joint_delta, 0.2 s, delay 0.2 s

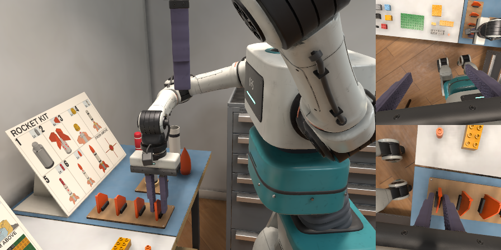R joints 73 26 -88 108 -106 89 6, 387 -66 38, 0 0 -100, 97 -25 0, 22. L joints 144 39 -90 99 -40 113 -109, 301 168 472, 0 0 -100, 0 -100 0, 128. Torso joints 347. Base. Camera 292 736 590, 0 -93 -35, -100 1 -3

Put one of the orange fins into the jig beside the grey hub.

R500500500500500500500478 B500500500
